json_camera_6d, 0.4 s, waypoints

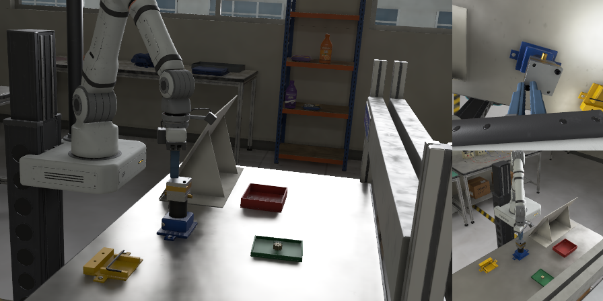R -131 56 1358, -5 97 25, 14 26 -96, 7. Base. Camera 1349, 5 -97 -25
{"arm": {"position": [-0.131, 0.056, 1.358], "rotation": [0.989, 0.016, 0.146, 0.137, 0.258, -0.956], "gripper": 0.007}, "base": [0.000, 0.000, 0.000]}

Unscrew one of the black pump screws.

{"arm": {"position": [-0.131, 0.056, 1.358], "rotation": [0.559, -0.179, 0.810, 0.828, 0.180, -0.531], "gripper": 0.000}, "base": [0.000, 0.000, 0.000]}
